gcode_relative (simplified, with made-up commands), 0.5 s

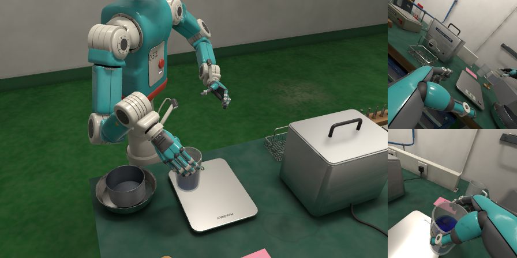R 342 -309 172, 49 38 -78, 71 -70 10, 53, tips 9 -5 81, 14 58 83, 3 58 83, -9 56 81, -18 56 72. L 256 34 123, -3 -100 -4, -99 2 14, 63, tips 10 8 81, 14 -69 82, 3 -70 83, -8 -70 80, -19 -69 68. Camera 579 -795 641, -35 74 -58, 91 42 0

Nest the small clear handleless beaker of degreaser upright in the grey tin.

T1 G91 G1 X-108.3 Y-12.4 Z-3.4 A0.1 B0.2 C6.5 S38.2
